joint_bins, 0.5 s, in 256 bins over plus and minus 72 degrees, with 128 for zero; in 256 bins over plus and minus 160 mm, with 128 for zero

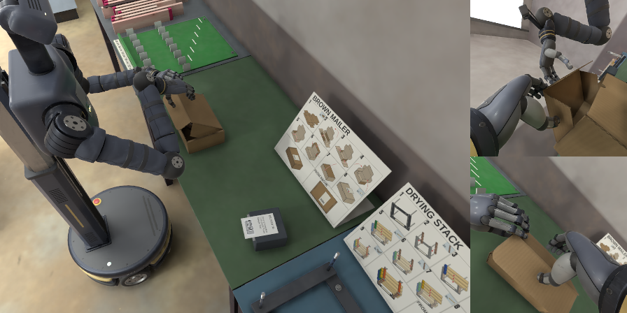R joints 51 15 -62 125 17 -103 58, 458 27 986, 17 5 -98, 95 27 17, 57, tips 15 11 125, 21 83 125, 4 83 125, -12 83 122, -27 86 109. L joints -3 29 -6 104 133 -51 -116, 477 131 942, 61 -72 -33, 9 48 -87, 57, tips 15 -11 124, 21 -83 125, 4 -82 125, -12 -83 122, -27 -85 109. Torso joints 697. Base. Camera 261 -1010 1933, 24 57 -79, 92 -39 0

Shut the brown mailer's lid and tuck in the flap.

128 124 133 117 142 124 124 152 128 128 128 128 128 128 128 128 128 128 128 128 128 128 128 131 136 128 130 125 133 139 101 128 118 128 128 127 129 128 138 128 128 138 128 128 140 128 128 128 128 128
